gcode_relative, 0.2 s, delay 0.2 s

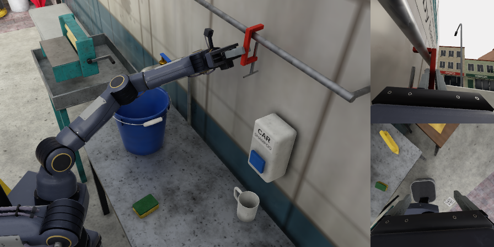R 420 -200 447, 0 0 -100, 0 -100 0, 110. L 648 465 703, 70 -46 55, -58 -81 5, 14. Camera 726 -474 1213, -20 73 -66, 96 27 0

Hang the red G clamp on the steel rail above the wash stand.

T2 G91 G1 X0.1 Y0.1 Z-1.1 A-0.1 B0.5 C0.0 S39.8
